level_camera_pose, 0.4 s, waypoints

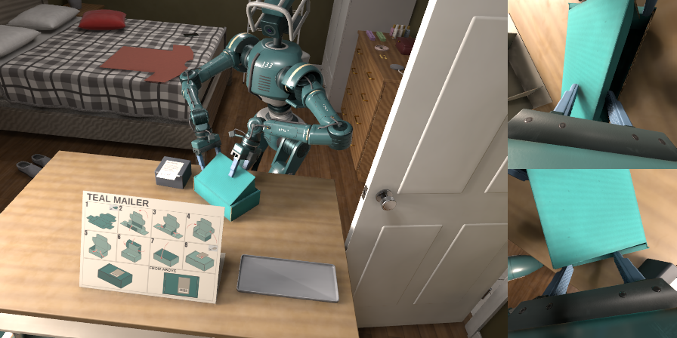R -116 887 1153, 25 93 -27, -75 1 -67, 75. L -9 852 1059, -32 90 -31, 65 45 62, 51. Base. Camera 973, 4 61 79, 100 -7 0
R471722538525593473425501433075 L498713515468590469565545562051 B500500500

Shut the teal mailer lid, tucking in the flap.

R472726539523594475426500433076 L498716515462585464562552558050 B500500499
